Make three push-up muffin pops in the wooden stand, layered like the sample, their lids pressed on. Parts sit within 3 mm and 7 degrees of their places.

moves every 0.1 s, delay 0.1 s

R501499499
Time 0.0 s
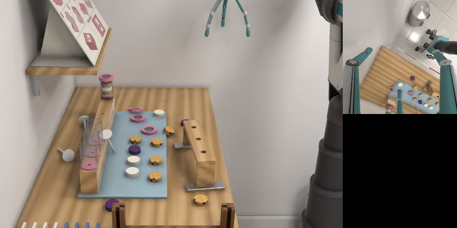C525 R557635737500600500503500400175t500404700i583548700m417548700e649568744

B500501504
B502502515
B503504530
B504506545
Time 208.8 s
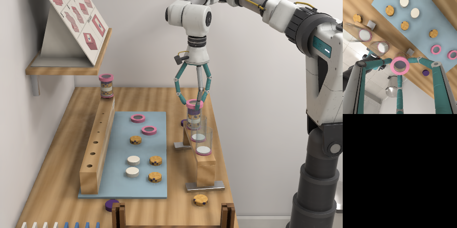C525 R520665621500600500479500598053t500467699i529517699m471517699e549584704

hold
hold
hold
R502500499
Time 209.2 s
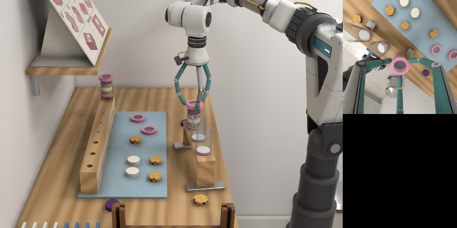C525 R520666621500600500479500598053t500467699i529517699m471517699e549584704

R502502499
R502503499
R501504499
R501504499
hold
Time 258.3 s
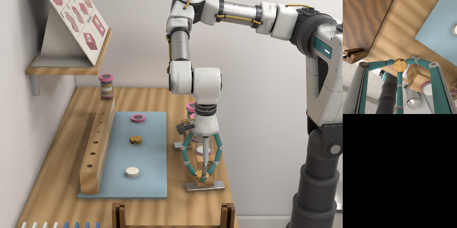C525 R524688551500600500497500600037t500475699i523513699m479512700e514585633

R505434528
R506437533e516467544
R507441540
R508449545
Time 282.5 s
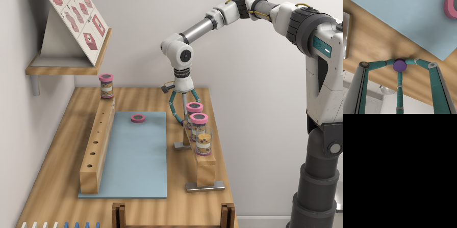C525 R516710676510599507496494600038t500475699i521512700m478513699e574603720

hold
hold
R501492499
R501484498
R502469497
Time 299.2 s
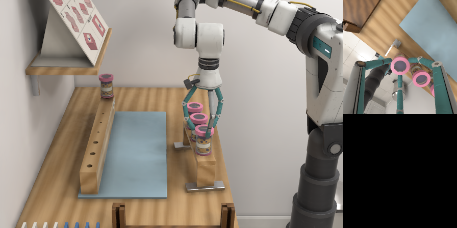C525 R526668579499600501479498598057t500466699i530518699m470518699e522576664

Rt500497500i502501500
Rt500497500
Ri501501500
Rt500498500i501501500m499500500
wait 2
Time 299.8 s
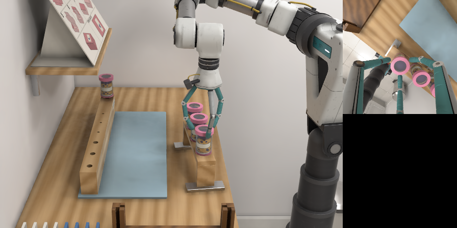C525 R526668579499600501479498598063t500462699i533519699m467519699e522576664

hold
R502494499
R502488498499500499500
R503483498
R502482498
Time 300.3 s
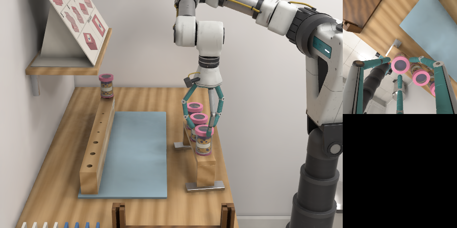C525 R526665578499600501479499598064t500461699i533519699m467519699e522575664

R502487499
hold
hold
hold
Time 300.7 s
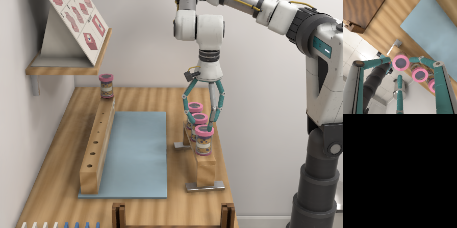C525 R527662578500600500479499598064t500461699i533519699m467519699e523574665

hold
Rt500506502i499499502m501499502
Rt500529505i492497506m507495506
Rt500563501i477491512m521487512
Rt500588485i468488511m529482511
Rt500584470i474490506m523486506
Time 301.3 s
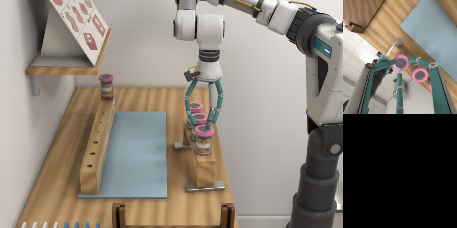C525 R526662578500600500479499598033t500493705i526517707m473515707e523574665

Ri485495501m513492501
Ri492496499m508495499
Rt500501499m505497498
Rt500486510i497496490m505498490
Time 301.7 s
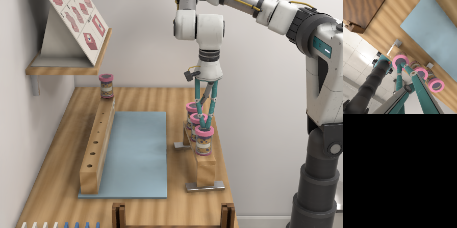C525 R526662578500600501479499598048t500576675i502508713m494502713e523574665

Rt500455522i503497466m500503468
Rt500437521i512500442m492509445
Rt500444513i513501450m486512446
Rt500469504i511502467m486512469
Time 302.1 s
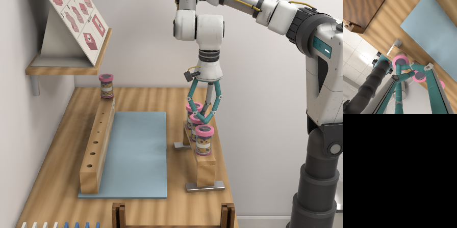C525 R526662578500600501479499598017t500534696i502506681m500496678e523574665

Rm497507485
Rt500494500i503501494m497502497
hold
R501502499i501500498m500501499
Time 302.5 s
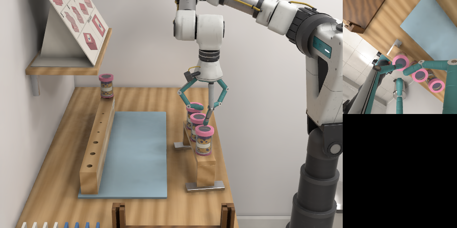C525 R526662578500600500479499598009t500502700i513508648m486507647e523574665

R501507499
R501513499
R501515499
R501515499e498507502
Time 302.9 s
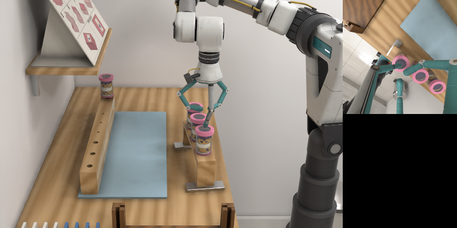C525 R526664578500600500479499598008t500500699i514508646m486508646e523575664

R501514500t500499501e499505502
R501514501
R500513502
R500509503
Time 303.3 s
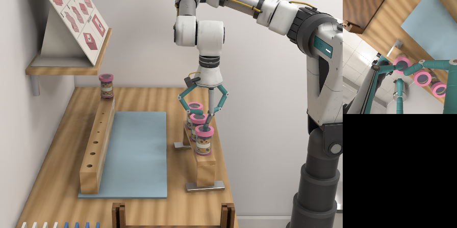C525 R527666577499600500479500598012t500505696i514508646m486508646e522576664

R500503503
R500496504t500494504
R500487505t500493504
R499483512t500493504
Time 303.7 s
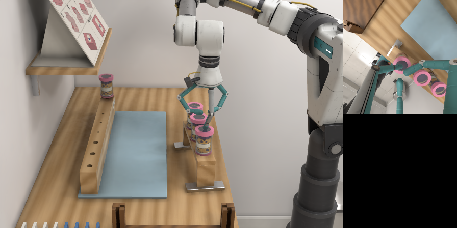C525 R526666578500600500479500598010t500503698i514508646m486508646e522575664

R498484525t500497501
R497490539t500502499
R495496548e526506551
R495499545
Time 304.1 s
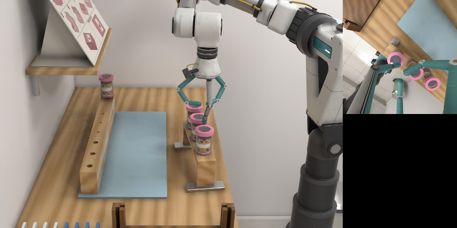C525 R525661585500600500479500598010t500497701i514508646m486508646e526575672

R497499535
R499499521
R500499509
hold
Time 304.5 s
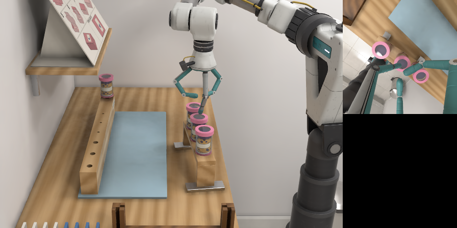C525 R523661598500600500479500598009t500500700i514508646m486508646e533577685

hold
hold
R501503499
R501508499
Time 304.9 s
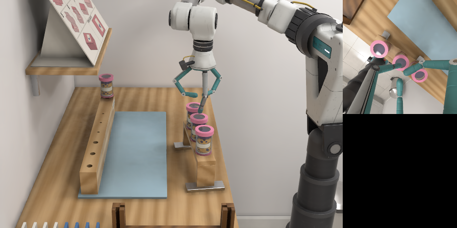C525 R523661599500600500479500598009t500500700i514508646m486508646e534577685

R501512499
R501513499
R501513499
R501512499
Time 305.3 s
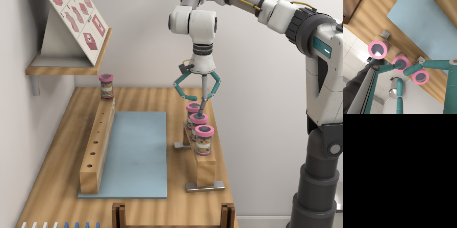C525 R523665599500600501479499598009t500500700i514508646m486508646e533579685

R501513500
R500514501
R500514503
R500512503
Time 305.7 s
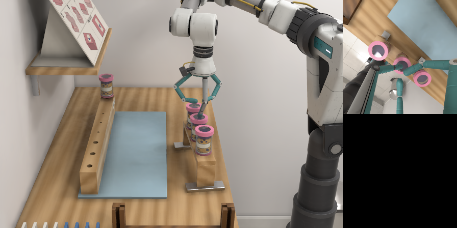C525 R523666598499600500479500598011t500504697i514508646m486508646e533579685

R500506504
R500500504t500494504
R500491505t500493504e505495505
R500484508t500493504e509493510
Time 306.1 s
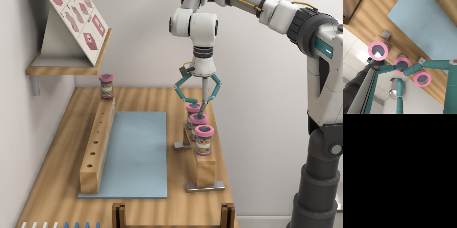C525 R523666598499600500479500598011t500504697i514508646m486508646e533580685

R499483519t500494503e517496521
R498487532t500501500e526503533
R497493543e534509542
R496498548t500504498
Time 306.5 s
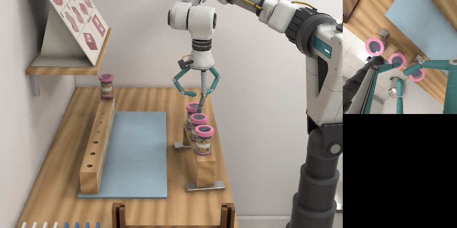C525 R522661604500600500479500598011t500496702i514508646m486508646e537578691

R496499540
R498499528
R499499515
hold
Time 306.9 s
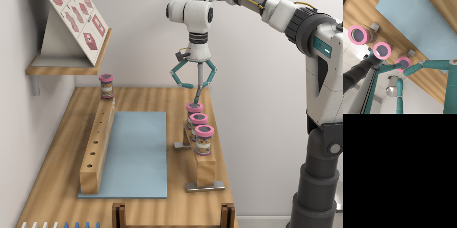C525 R521661619500600500479500598009t500500700i514508646m486508646e548582702

hold
hold
R501503499
R501508499
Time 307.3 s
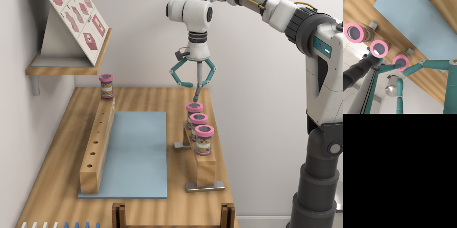C525 R521661620500600500479500598009t500500700i514508646m486508646e549583703

R501512499
R501513499
R502513499
R502512499
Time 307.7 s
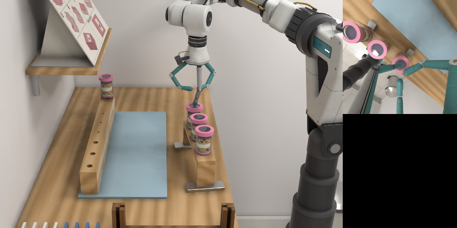C525 R520665620500600500479500598009t500501699i514508646m486508646e548584703

R501513500t500498501
R501514502
hold
R500511503t500495503
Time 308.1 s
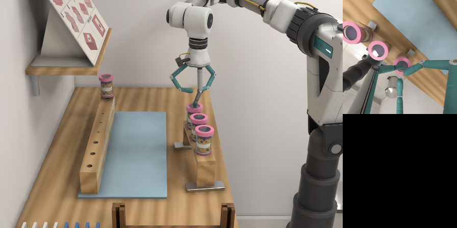C525 R521666619499600500479500598012t500505696i514508646m486508646e548585703

R500505504t500492505
R500499504t500491506
R501489503t500491506
R502480502t500492505e506492503
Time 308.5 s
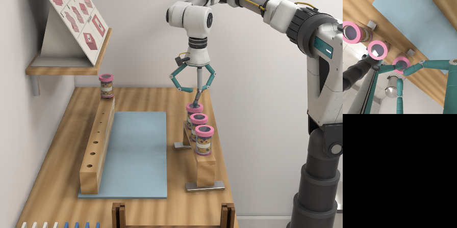C525 R521665620500600500479499598009t500502699i514508646m486508646e548585703

R506467499e507488503
R510455498t500502499e510484505
R513448498500500500500t500504497e510484503
R514447498t500504497e511483504
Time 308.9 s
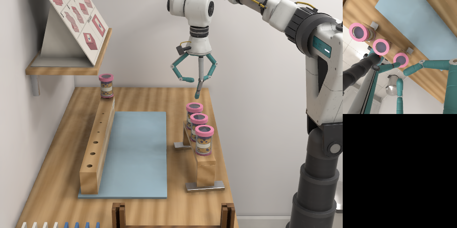C525 R522655621499600500479500598011t500497702i514508646m486508646e550581704

R512456498e509488504
R509468498
R505482499
hold
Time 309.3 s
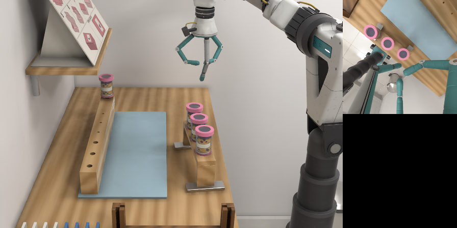C525 R525641620500600500479500598009t500500700i514508646m486508646e552576704

hold
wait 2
Rt500495502i501501506m498501505
Rt500472507i513507528m487507528
Rt500439507i539522548m461522548
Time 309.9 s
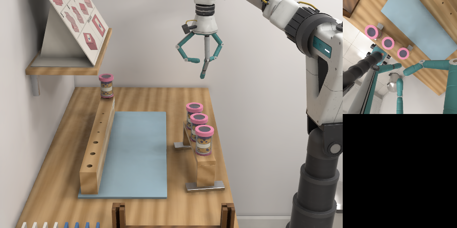C525 R526640620500600500479500598010t500499700i514508647m486508647e552575704

Rt500426500i556532544m445532544
Rt500435493i547528524m453528524
Rt500464492
Ri513508500m487508500
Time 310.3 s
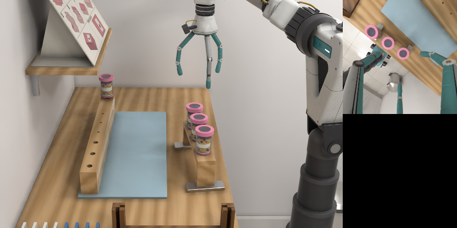C525 R526640620500600500479500598149t500419704i570540700m430540700e552575704

hold
Rt500499500
hold
hold
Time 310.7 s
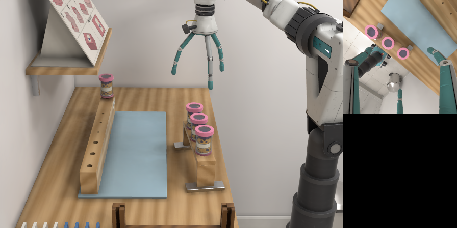C525 R526640620500600500479500598175t500404699i583548700m417548700e552575704

hold
hold
hold
hold
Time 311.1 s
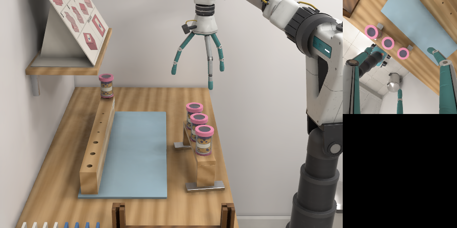C525 R526640620500600500479500598175t500403700i583548700m417548700e552575704

hold
hold
hold
hold
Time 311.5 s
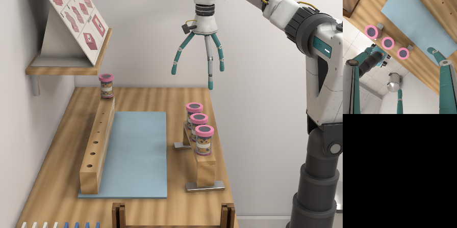C525 R526640620500600500479500598175t500403700i583548700m417548700e552575704

done
